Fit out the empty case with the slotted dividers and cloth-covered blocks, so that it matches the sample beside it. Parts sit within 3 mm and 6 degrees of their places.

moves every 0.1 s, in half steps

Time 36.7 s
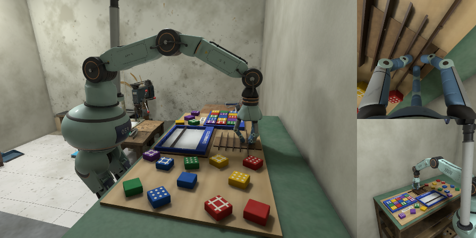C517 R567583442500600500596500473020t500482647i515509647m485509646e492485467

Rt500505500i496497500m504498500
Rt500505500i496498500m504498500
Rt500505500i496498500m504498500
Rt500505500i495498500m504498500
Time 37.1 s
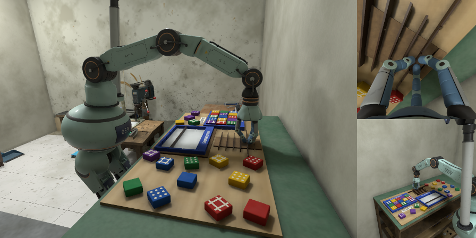C517 R567583442500600500596500473009t500488647i511506647m489507646e492485467

Rt500501500i495497500m504498500
Rt500500499i495496499m500499500
Rt500502499m500499500
Rt500513494i488492491m512492492
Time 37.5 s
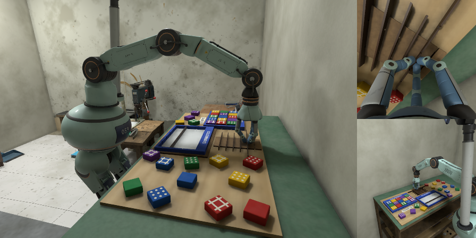C517 R567582442500600500596500473004t500489647i507505647m491506647e492485467

Rt500522487i477486481m523486482
Rt500527482i471482472m530482474
Ri473482474
R502494500i473482474
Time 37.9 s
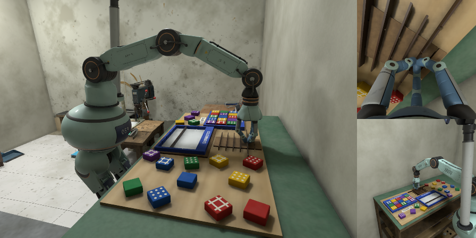C517 R567583442500600500596500473000t500492646i504505645m494504645e492485467

R502486500
R500470500m527483476
R494458502
R474460508i473484475
